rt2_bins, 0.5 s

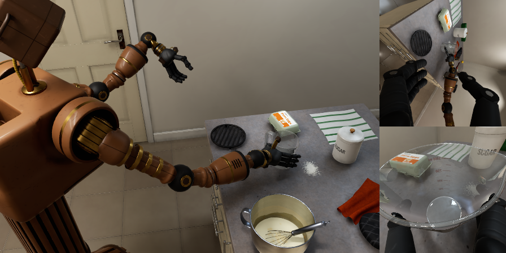R 762 -588 65, 88 -12 -47, -14 -99 0, 126, tips 0 -76 145, 23 74 146, 0 74 147, -23 74 147. L 720 -74 334, 14 -82 -56, 10 -55 83, 64, tips 0 42 145, 23 -40 147, 0 -40 146, -23 -40 147. Camera -359 -1019 1193, 58 51 -64, 62 -78 -5

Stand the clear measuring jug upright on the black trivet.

0 133 128 125 128 128 128 0 128 128 128 128 128 128 128 128 128 128 128 128 128 128 128 128 128 128 125 128 128 128 128 128 128 128 128 128 128 128 128
